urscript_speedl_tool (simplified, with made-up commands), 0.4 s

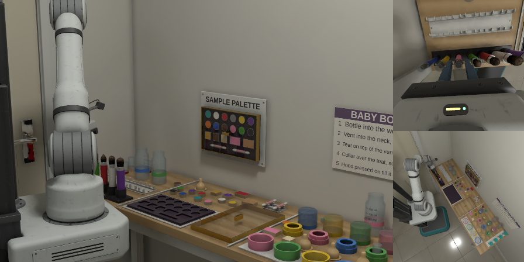R -371 489 1926, 14 98 15, 73 0 -69, 31. Base. Camera 613, 0 21 98, 100 0 0

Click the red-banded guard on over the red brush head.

speedl(in_tool([0.009, 0.000, -0.040, 0.00, 0.00, 0.00]), a=5)
rq_move(182)
set_base([0.000, 0.000, 0.000])
